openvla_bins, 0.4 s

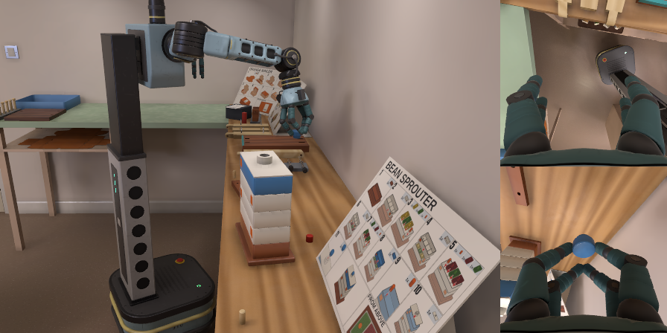R 156 -114 1308, 19 98 11, 86 -22 45, 26, tips 19 -20 130, 19 21 131, -19 5 130, -19 -6 130. L -260 -459 2071, -1 94 33, 17 33 -93, 112, tips 19 66 131, 19 -66 131, -19 -66 131, -19 66 131. Base. Camera 543, 1 -95 -32

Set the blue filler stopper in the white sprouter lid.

105 133 43 127 156 138 24 128 128 128 128 128 128 128 128 128 128 128 128 128 128 128 128 128 128 255 128 128 128 128 128 128 128 128 128 128 128 128 128 128 128
